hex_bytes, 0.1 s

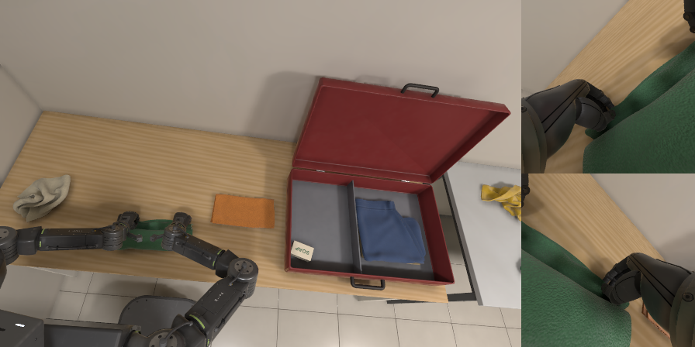R -204 1162 324, 0 100 1, 2 -1 100, 0, tips 14 40 100, 17 53 105, 3 52 105, -10 46 103, -23 48 92. L -386 1162 321, 0 100 1, 3 1 -100, 0, tips 15 -40 100, 18 -53 106, 3 -49 104, -11 -45 102, -23 -47 92. Base. Camera 1965, 11 89 45, 99 -12 0

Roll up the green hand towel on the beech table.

7FE8277A27EB802804FFF8008008008008008008008008008008008008008008008037C579D81980B829FFF80080080080180F7F880080080080080080080080E800800800800
